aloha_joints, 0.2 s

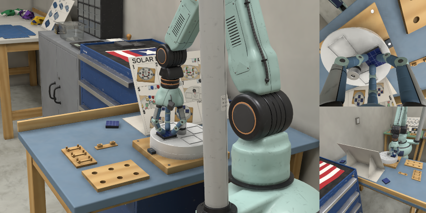R joints 3 11 128 1 33 -27, 343 -21 97, -1 0 -100, 92 40 -1, 23, tips 0 -21 145, 16 9 144, -17 9 144. Torso joints 256. Base. Camera -664 842 655, 73 -60 -34, -62 -78 4
[0.057, 0.187, 2.236, 0.010, 0.575, -0.476, 0.16, 0.000, -0.021, 0.145, 0.016, 0.009, 0.144, -0.017, 0.009, 0.144, 0.256, 0.000, 0.000, 0.000]

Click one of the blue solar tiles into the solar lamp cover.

[0.057, 0.188, 2.235, 0.010, 0.574, -0.475, 0.34, 0.000, -0.031, 0.149, 0.029, 0.017, 0.149, -0.029, 0.017, 0.149, 0.256, 0.000, 0.000, 0.000]
